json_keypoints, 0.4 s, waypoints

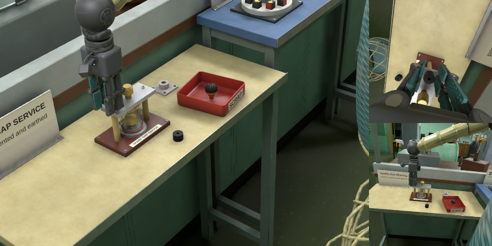R 735 174 134, 1 1 -100, 97 -24 1, 30. Base. Camera 11 1174 918, 38 -72 -58, -90 -43 -6
{"arm": {"points": [733.9, 173.1, 253.9, 710.4, 180.1, 133.8, 759.2, 167.9, 134.0]}, "base": [0.0, 0.0, 0.000]}

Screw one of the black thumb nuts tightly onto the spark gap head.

{"arm": {"points": [722.7, 170.1, 253.0, 702.8, 156.1, 132.8, 743.4, 185.8, 133.1]}, "base": [0.2, 0.0, 0.000]}
